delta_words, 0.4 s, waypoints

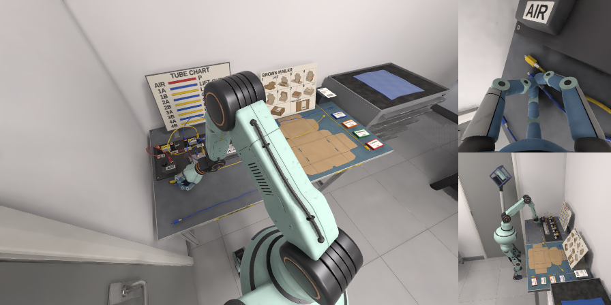R -241 693 332, -73 67 -13, 66 74 12, 0, tips 0 -4 140, 10 2 143, -10 3 143. Base. Head -20 53. Camera 709, 0 80 60, 100 0 0

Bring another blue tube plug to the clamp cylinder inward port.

R left 12 up 118 away 20 tipaway 4 ccw 12 tipright 15 open 28t500519486i467485470m532485470
